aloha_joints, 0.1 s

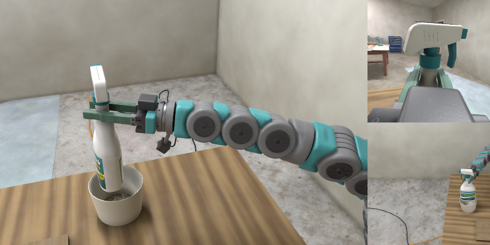R joints 11 6 -6 14 29 4 -17, 802 -10 1123, 100 -2 7, -2 -100 0, 31. Torso joints 202. Camera 570 597 1483, 6 -84 -53, -100 -7 0
[0.192, 0.102, -0.100, 0.249, 0.498, 0.064, -0.288, 0.38, 0.202]

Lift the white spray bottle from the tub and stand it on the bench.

[0.187, 0.101, -0.096, 0.251, 0.496, 0.064, -0.294, 0.00, 0.203]
